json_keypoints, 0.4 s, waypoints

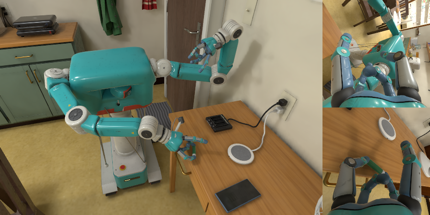R 567 267 26, 30 78 -55, 93 -37 -2, 46, tips 0 -29 124, 72 0 123, 0 30 124, 17 0 79. L 270 360 286, 1 -85 -53, 44 -47 77, 30, tips 0 21 123, 73 0 123, 0 -22 123, 17 0 79. Camera 1016 16 644, -76 20 -62, 26 96 -1
{"right": {"points": [531.6, 173.4, 92.4, 536.7, 279.2, 27.2, 597.6, 255.1, 25.8], "thumb": [0.0, -29.1, 124.0], "index": [72.4, 0.0, 123.3], "middle": [0.0, 29.8, 123.7], "ring": [17.2, 0.0, 79.2]}, "left": {"points": [268.5, 462.0, 349.3, 281.0, 348.3, 305.3, 259.0, 371.5, 267.3], "thumb": [0.0, 21.5, 123.4], "index": [72.8, 0.0, 123.1], "middle": [0.0, -21.6, 123.0], "ring": [17.2, 0.0, 79.2]}}

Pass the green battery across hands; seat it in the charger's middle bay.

{"right": {"points": [488.0, 181.6, 109.9, 468.4, 298.4, 78.2, 514.8, 289.9, 58.9], "thumb": [0.0, -19.8, 121.1], "middle": [0.0, 15.8, 119.0], "ring": [17.2, 0.0, 79.6]}, "left": {"points": [334.6, 464.9, 265.5, 379.9, 366.7, 207.9, 352.6, 387.5, 172.2], "thumb": [0.0, 21.9, 123.2], "middle": [0.0, -21.8, 123.0], "ring": [17.1, 0.0, 79.9]}}
